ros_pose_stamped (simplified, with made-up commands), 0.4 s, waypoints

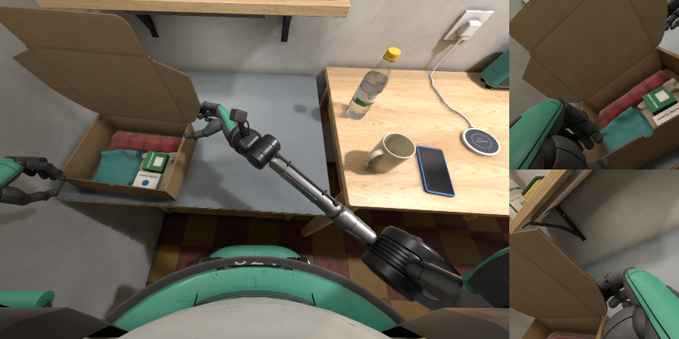R 477 166 143, 6 96 -26, 100 -6 0, 70, tips 15 4 125, 21 89 125, 4 90 125, -12 90 122, -27 92 108. L 291 438 157, 26 -1 -96, -96 7 -26, 19, tips 15 -30 124, 21 -64 125, 4 -64 125, -13 -64 122, -28 -66 109. Base. Head 0 55. Camera 128 0 545, 46 0 -89, 0 -100 0
right_pose: {position: {x: 0.4768, y: 0.1659, z: 0.1430}, orientation: {x: -0.578, y: -0.543, z: -0.444, w: 0.417}}
right_gripper: {position: 0.0701}
right_thumb: {thumb_x: 0.0150, thumb_y: 0.0043, thumb_z: 0.1248}
right_index: {index_x: 0.0209, index_y: 0.0892, index_z: 0.1253}
right_middle: {middle_x: 0.0044, middle_y: 0.0895, middle_z: 0.1252}
right_ring: {ring_x: -0.0123, ring_y: 0.0896, ring_z: 0.1217}
right_little: {little_x: -0.0275, little_y: 0.0920, little_z: 0.1082}
left_pose: {position: {x: 0.2906, y: 0.4376, z: 0.1570}, orientation: {x: -0.677, y: 0.724, z: -0.094, w: 0.094}}
left_gripper: {position: 0.0185}
left_thumb: {thumb_x: 0.0151, thumb_y: -0.0301, thumb_z: 0.1242}
left_index: {index_x: 0.0208, index_y: -0.0635, index_z: 0.1254}
left_middle: {middle_x: 0.0042, middle_y: -0.0638, middle_z: 0.1254}
left_ring: {ring_x: -0.0126, ring_y: -0.0638, ring_z: 0.1218}
left_little: {little_x: -0.0277, little_y: -0.0658, little_z: 0.1092}
base: {forward: 0.0000, left: 0.0000, turn_left: 0.000}
head: {pan: 0.001, tilt: 0.959}

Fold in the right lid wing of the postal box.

right_pose: {position: {x: 0.4688, y: 0.1739, z: 0.1430}, orientation: {x: -0.579, y: -0.546, z: -0.440, w: 0.415}}
right_gripper: {position: 0.0687}
right_thumb: {thumb_x: 0.0149, thumb_y: 0.0040, thumb_z: 0.1247}
right_index: {index_x: 0.0212, index_y: 0.0889, index_z: 0.1255}
right_middle: {middle_x: 0.0045, middle_y: 0.0877, middle_z: 0.1252}
right_ring: {ring_x: -0.0123, ring_y: 0.0895, ring_z: 0.1217}
right_little: {little_x: -0.0274, little_y: 0.0920, little_z: 0.1082}
left_pose: {position: {x: 0.2906, y: 0.4380, z: 0.1563}, orientation: {x: -0.677, y: 0.724, z: -0.094, w: 0.094}}
left_gripper: {position: 0.0188}
left_thumb: {thumb_x: 0.0151, thumb_y: -0.0302, thumb_z: 0.1242}
left_index: {index_x: 0.0209, index_y: -0.0637, index_z: 0.1255}
left_middle: {middle_x: 0.0039, middle_y: -0.0647, middle_z: 0.1256}
left_ring: {ring_x: -0.0123, ring_y: -0.0632, ring_z: 0.1215}
left_little: {little_x: -0.0275, little_y: -0.0655, little_z: 0.1090}
base: {forward: -0.0006, left: 0.0000, turn_left: 0.000}
